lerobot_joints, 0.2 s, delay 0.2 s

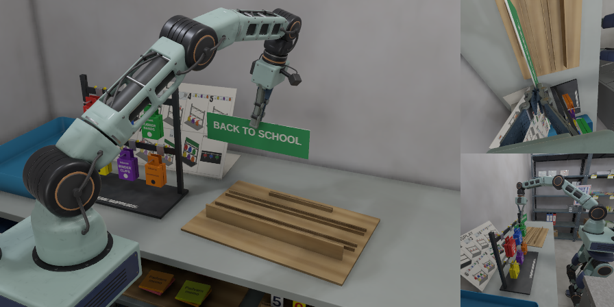R joints 22 51 15 48 3 85 -100, 657 -105 261, 0 26 -97, -100 4 1, 2. Torso joints 428. Base. Camera -540 -628 780, 81 41 -43, 45 -89 -1
{"j1.pos": 21.9, "j2.pos": 51.5, "j3.pos": 14.9, "j4.pos": 48.3, "j5.pos": 2.9, "j6.pos": 84.6, "j7.pos": -100.1, "grip.pos": 1, "t1.pos": 427.9, "forward.pos": 0.0, "left.pos": 0.0, "turn_left.pos": 0.0}

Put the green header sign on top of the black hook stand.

{"j1.pos": 15.4, "j2.pos": 47.0, "j3.pos": 15.9, "j4.pos": 46.4, "j5.pos": 2.9, "j6.pos": 92.3, "j7.pos": -93.0, "grip.pos": 0, "t1.pos": 427.9, "forward.pos": -0.1, "left.pos": 0.0, "turn_left.pos": 0.0}
